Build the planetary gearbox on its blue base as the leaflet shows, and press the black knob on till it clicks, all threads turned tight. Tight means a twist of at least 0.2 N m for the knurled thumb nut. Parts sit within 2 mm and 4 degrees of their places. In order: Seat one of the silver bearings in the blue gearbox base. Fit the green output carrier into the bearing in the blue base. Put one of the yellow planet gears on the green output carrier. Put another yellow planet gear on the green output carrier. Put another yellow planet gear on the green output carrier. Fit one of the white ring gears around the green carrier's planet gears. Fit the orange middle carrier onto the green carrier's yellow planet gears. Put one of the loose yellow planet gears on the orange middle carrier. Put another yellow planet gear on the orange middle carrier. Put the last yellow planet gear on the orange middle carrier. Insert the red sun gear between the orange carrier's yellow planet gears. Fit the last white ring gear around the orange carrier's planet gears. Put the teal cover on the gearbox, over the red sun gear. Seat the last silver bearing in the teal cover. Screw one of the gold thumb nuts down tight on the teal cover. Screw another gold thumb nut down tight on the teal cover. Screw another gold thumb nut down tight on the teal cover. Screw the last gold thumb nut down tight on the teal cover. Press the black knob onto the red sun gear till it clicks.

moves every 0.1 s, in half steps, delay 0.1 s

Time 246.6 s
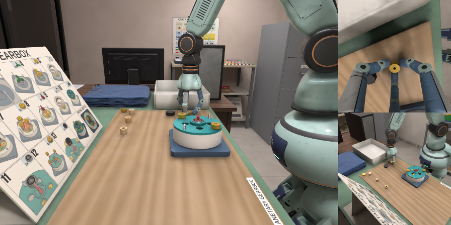C518 R517563454500600500564500424024t500480645i517510646m483510645e558427432

Rt500506497i492496496m508496496
Rt500509496i489494494m511494494
Rt500508497m510494495
hold
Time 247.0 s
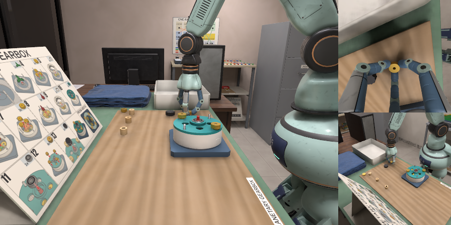C518 R517563454500600500564500424020t500482645i515508645m485509644e558427432

hold
R500492500m509494496
R500482500
R499464493499494502500
